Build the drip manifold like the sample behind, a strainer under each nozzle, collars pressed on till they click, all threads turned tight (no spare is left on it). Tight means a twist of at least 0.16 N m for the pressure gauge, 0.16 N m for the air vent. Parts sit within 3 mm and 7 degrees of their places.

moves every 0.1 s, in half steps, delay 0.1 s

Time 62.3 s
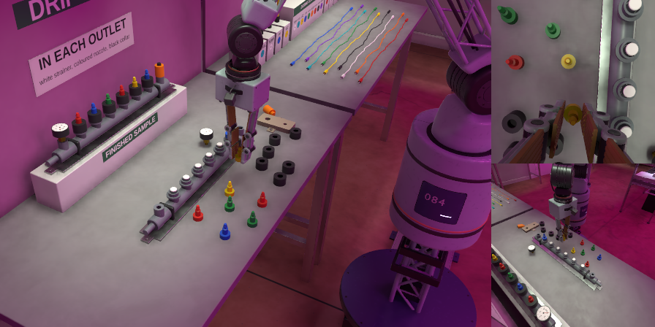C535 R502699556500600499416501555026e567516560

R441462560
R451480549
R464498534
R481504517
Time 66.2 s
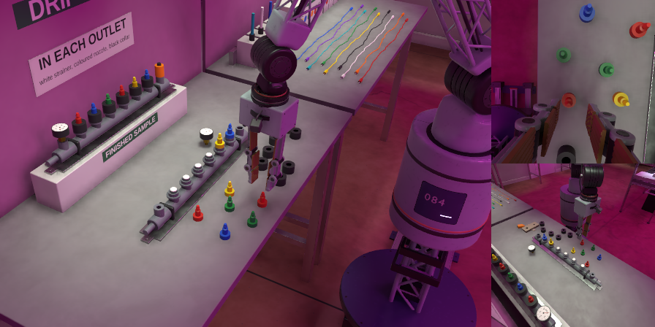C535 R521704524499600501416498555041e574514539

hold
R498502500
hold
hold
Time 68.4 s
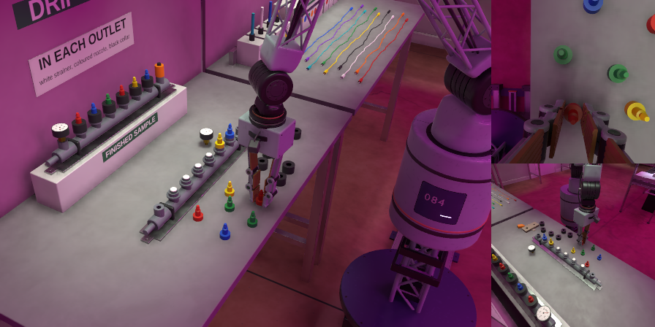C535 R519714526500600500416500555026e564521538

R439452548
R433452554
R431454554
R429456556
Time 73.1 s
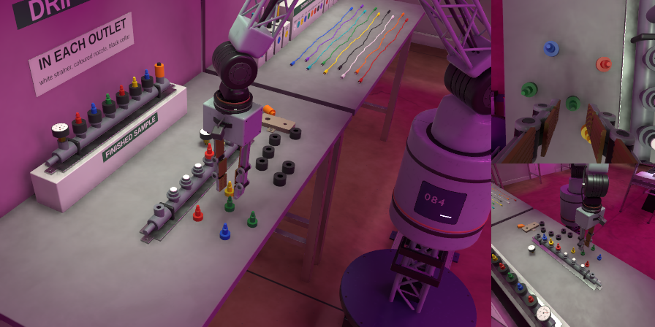C535 R499704518500600501417499556041e564522536

R500528500
R500556500
R498568500
R500556502
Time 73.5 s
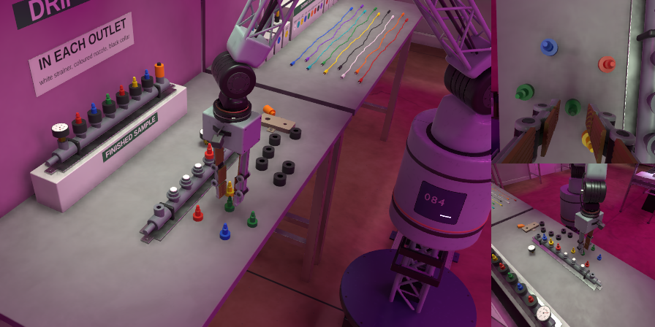C535 R499714518501600500417500556041e557527535

R500532500
hold
R502498500
R500500500498498500482
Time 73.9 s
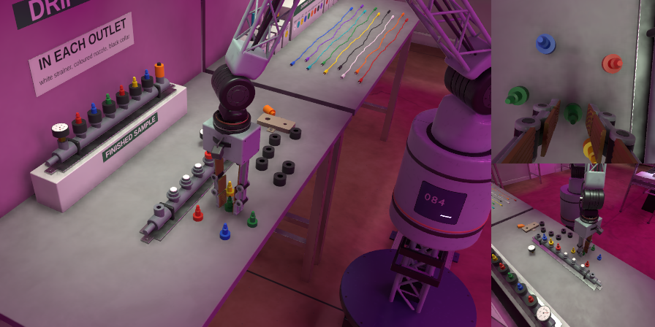C535 R499718518500600500417500556041e555530534

hold
R500500500500500500500
hold
hold
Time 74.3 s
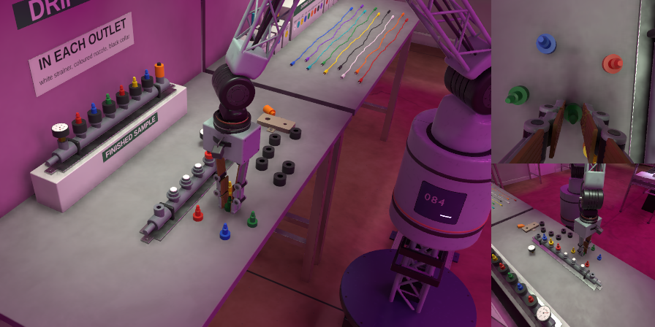C535 R499718518500600500417500555026e555530535

hold
R500502500500500500497
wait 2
R494480506
R487458513
R474440528
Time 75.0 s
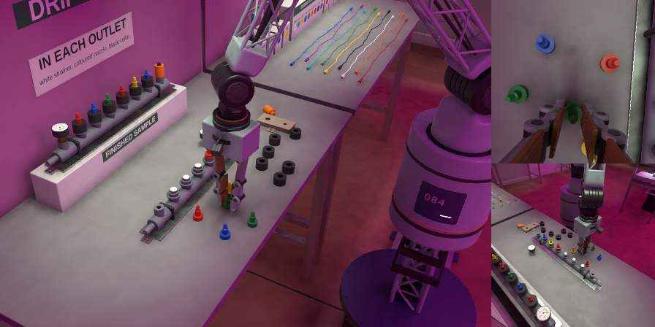C535 R498713520500600500417500555026e557527536

R460438538
R449440549
R445444555
R441450558
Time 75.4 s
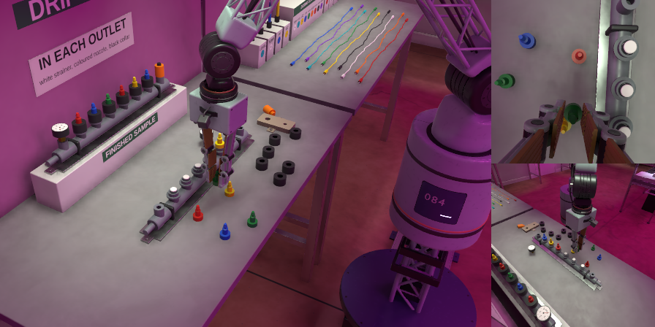C535 R488700530500600499417501555026e560523545

R443456556
R453476545
R466494532
R483502515
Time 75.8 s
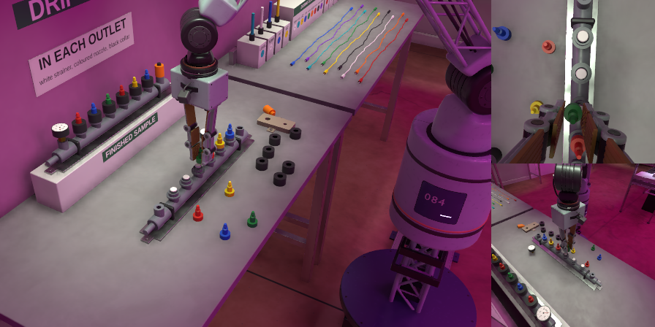C535 R478694540501600499417501555026e558524552

R496502504
R500502500
R500502500502500502500
hold
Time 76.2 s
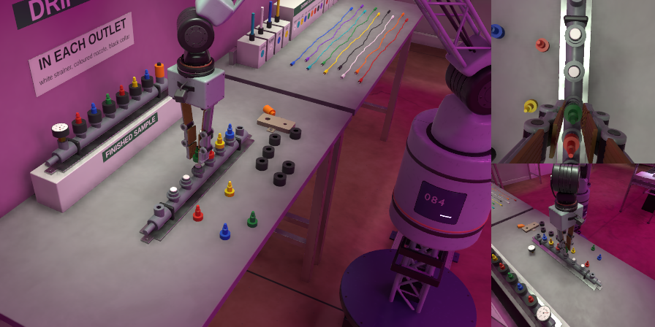C535 R477694540500600499417501555026e558524552

hold
R500516500
R500530500
R500532498
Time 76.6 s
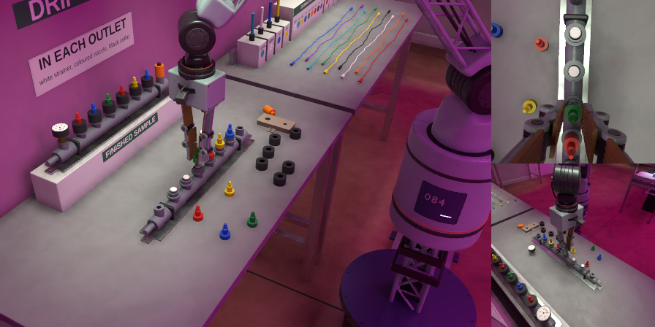C535 R477696540500600500417500555026e557524551

R500520498
R500510500
hold
hold
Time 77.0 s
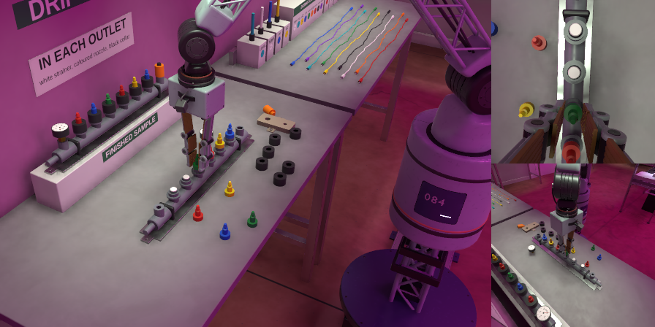C535 R477700540500600500417500555026e554527551

hold
R500500500500500500512
hold
hold
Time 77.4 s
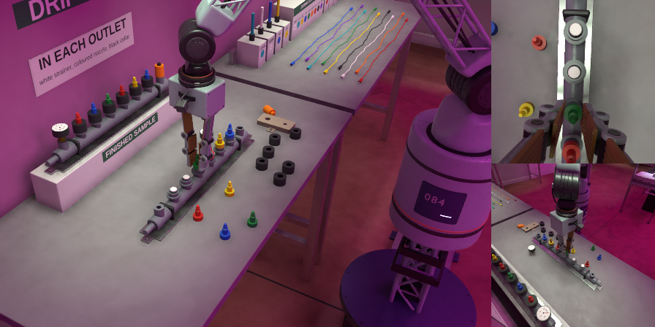C535 R477700540500600500417500555035e554527551

hold
hold
hold
R500474500
R502446496500500500503
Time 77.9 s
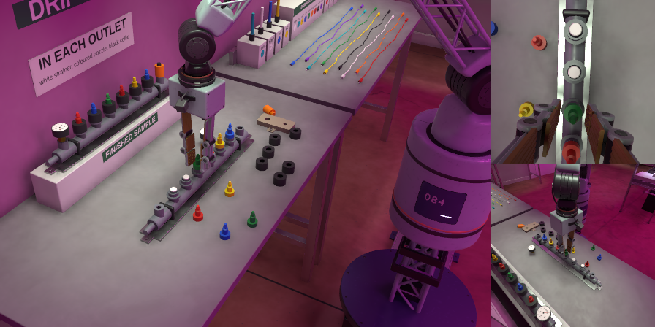C535 R477699540500600500417500555038e556526551

R509422481
R516424463
R526458436
R535498416
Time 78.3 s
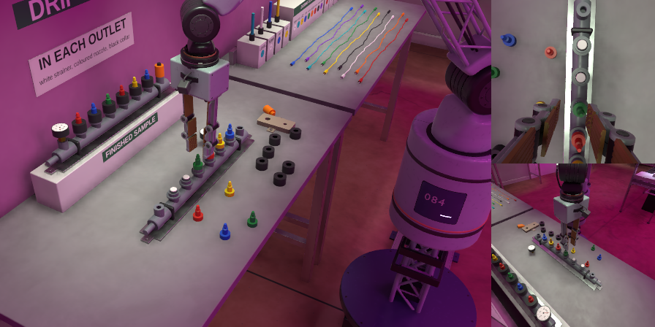C535 R481684532499600500417499555041e565518548

R537528408
R539538410
R537542412
R537544412
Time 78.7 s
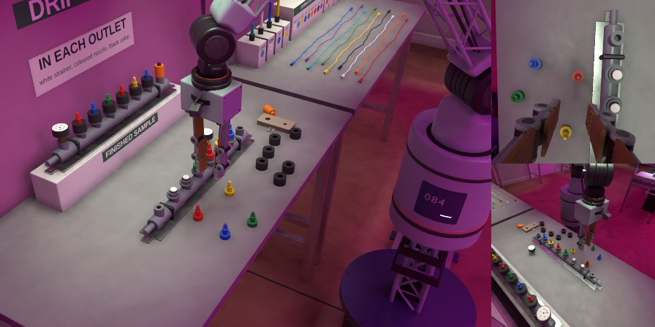C535 R489691512499600501417499555041e566520535

R537544412
R535546418
R528540436
R517534457
